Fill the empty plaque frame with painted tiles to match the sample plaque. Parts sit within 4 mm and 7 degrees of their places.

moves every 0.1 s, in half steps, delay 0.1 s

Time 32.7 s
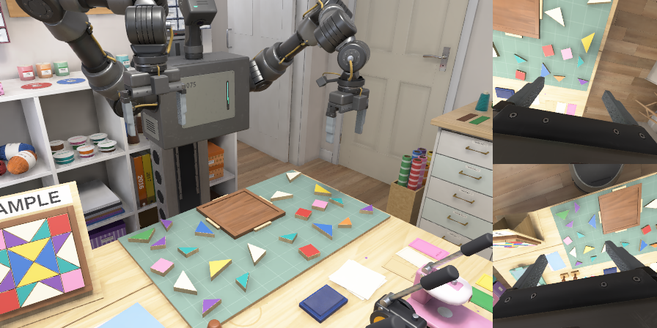C525 R451573448500600500580500560110e392502473 L568595492500600500580500560110e564519555

hold
R500496500 L500496500
R500486500e500486500 L500486500e500486500
R500472500e500470498 L500472502e502470500
R500458502e500458500 L500458502e500458500
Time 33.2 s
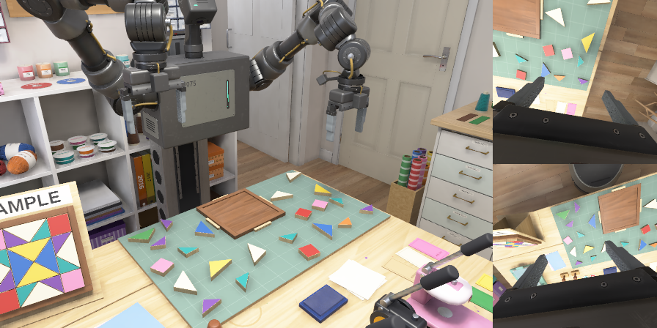C525 R451570448500600500580500560110e392501473 L568592492500600500580500560110e564518555

R500450502e503454504 L500450502e496454501
R500448500e503454506 L500448500e494454501
R500454500e501458504 L500454500e498458498
R500458500e500460500 L500458500e500460500
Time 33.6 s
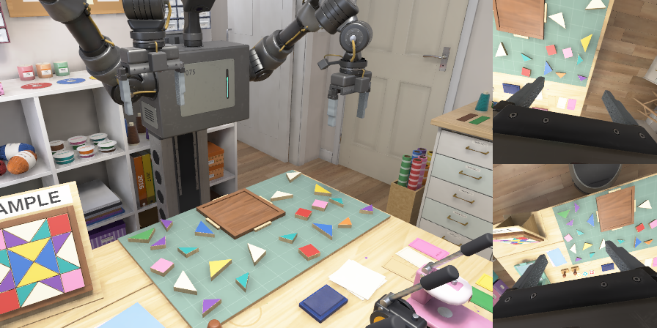C525 R451560448500600500580500560110e392491473 L568582492500600500580500560110e564508555

R500460500e500460500 L500460500e500460500
R500460500e500460500 L500460500e500460500
R498462502e500460500 L500462500e500462500
R500462502e498462498 L500462500e502462500
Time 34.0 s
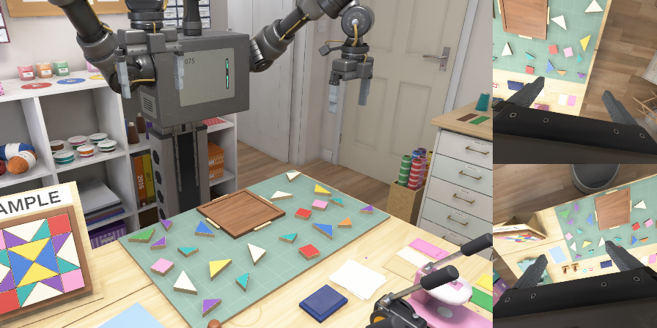C525 R451551448500600500580500560110e392483474 L568573492500600500580500560110e564499555

R500460500e500460498 L500460500e502460500
R500460500e500458500 L500460500e500458500
R500462500e500460498 L500462500e502460500
R500470500e497464492 L500470502e506464499
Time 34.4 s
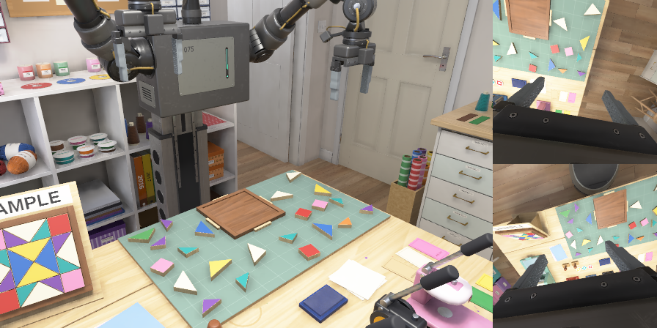C525 R451542448500600500580500560110e392474474 L568564492500600500580500560110e564491555

R500484500e497480492 L500484502e506478501
L500496500
hold
R500498500
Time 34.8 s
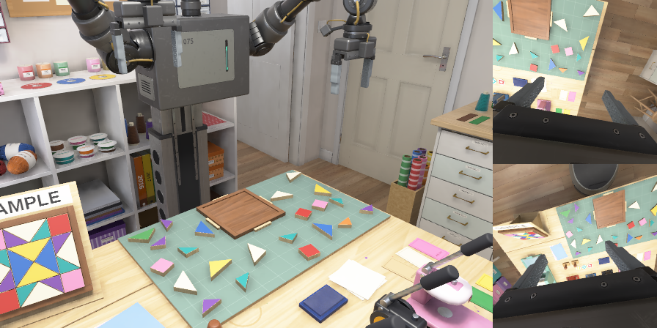C525 R451540448500600500580500560110e392469472 L568562492500600500580500560110e565486555

hold
hold
B505500498
B517500494
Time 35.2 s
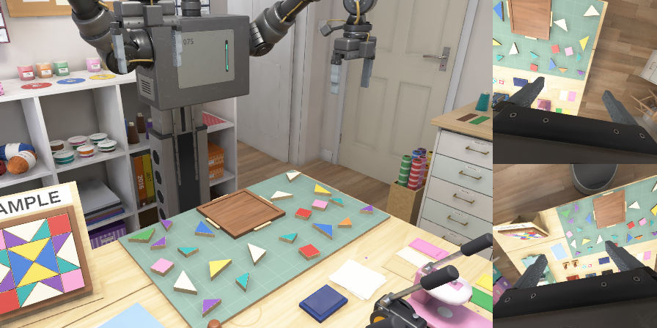C525 R451539448500600500580500560110e392469472 L568561492500600500580500560110e565486555

B529500489
B530500489
B521500492
hold
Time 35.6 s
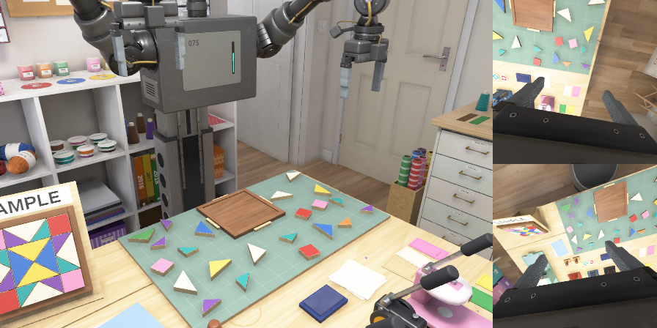C525 R453539440500600500581500558110e395469466 L572561481500600500581500558110e570486545

hold
hold
hold
hold
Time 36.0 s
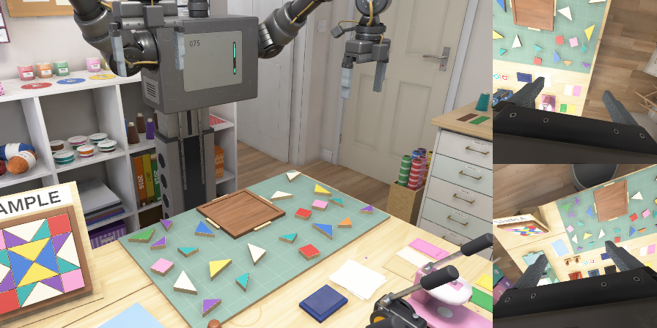C525 R453539440500600500581500558110e395469465 L572560480500600500582500558110e571486543

hold
hold
hold
hold
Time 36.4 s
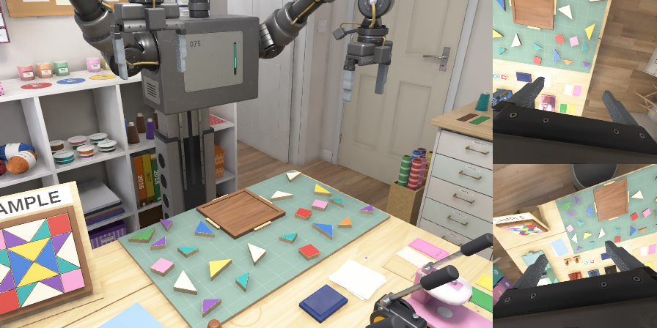C525 R455540437500600501581500558110e396469465 L573562478500600501582500558110e571486542

hold
R500500500 L500500500
R501502492
R494500489500500498500
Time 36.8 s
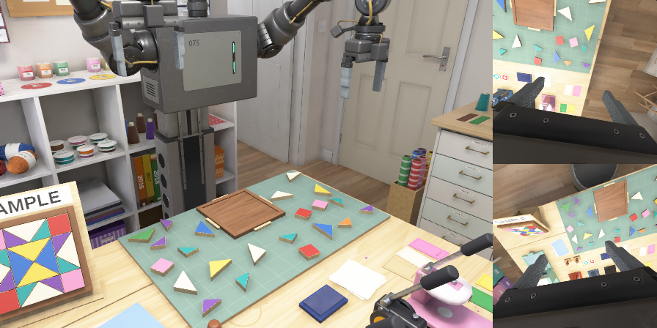C525 R453539439500600500581500558110e395469465 L572561479500600500582500558110e571486542

R486496490497500496500
R476492492495500495500e473498510
R472490488493500493500e466498516
R469492483493500493500e460502517
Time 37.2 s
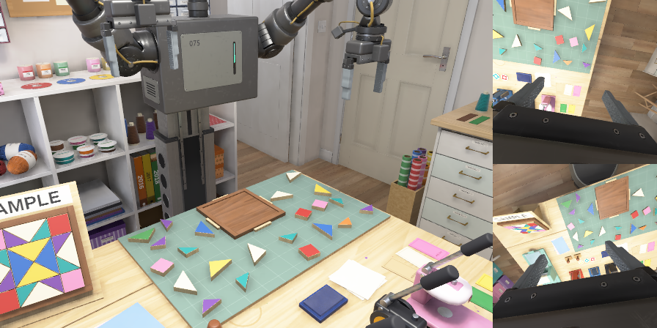C525 R450538436503600497581499558110e392469466 L572561479500600500582500558110e571486542

R466492477492500491500e454504516
R459492474490500489500e444506519
R454494477490498489500e440510520
R450494478488498488500e437516523
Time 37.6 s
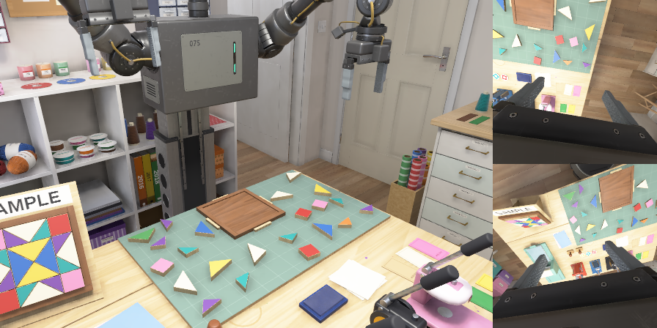C525 R442537431510599491581497558110e381470469 L573562479500600500582500558110e571486542

R450496478488498486500e431522523
R450500478487496484500e427528524
R452506478487496484500e425534524
R454512479487494482500e425542522
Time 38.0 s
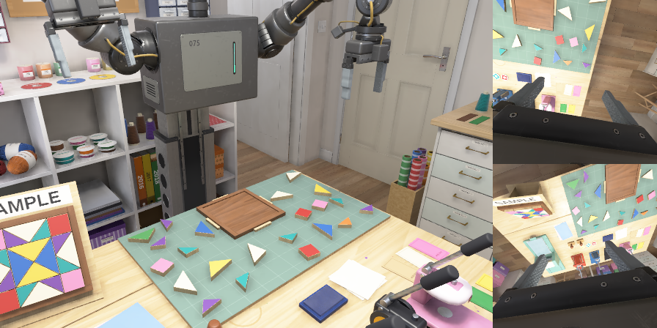C525 R431537426522596483579493561110e366475474 L573561479500600500582500558110e571486542

R458516480487492480500e425550522
R465520483487492480500e428560518
R473524486486490478500e431568513
R486528488486488476500e435576511
